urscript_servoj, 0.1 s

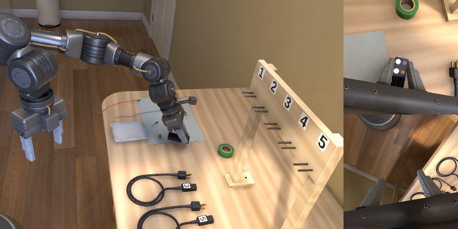R joints 132 -16 -127 75 -50 50 -165, 521 70 281, 0 0 -100, 14 99 0, 70. L joints 71 47 -68 51 -57 -22 -81, 708 560 48, 48 15 -86, 31 -95 0, 27. Torso joints 704. Camera 999 -360 851, -29 75 -59, 89 44 12
servoj([2.2999, -0.2854, -2.2122, 1.3112, -0.8651, 0.8806, -2.8824]) # right
rq_move(93) # right
servoj([1.2450, 0.8280, -1.1947, 0.8872, -0.9929, -0.3796, -1.4152]) # left
rq_move(192) # left
set_torso([0.704])

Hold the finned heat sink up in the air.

servoj([2.2703, -0.2586, -2.1709, 1.3337, -0.9089, 0.8341, -2.7338]) # right
rq_move(162) # right
servoj([1.2683, 0.8593, -1.1591, 1.0031, -1.1032, -0.4351, -1.2821]) # left
rq_move(255) # left
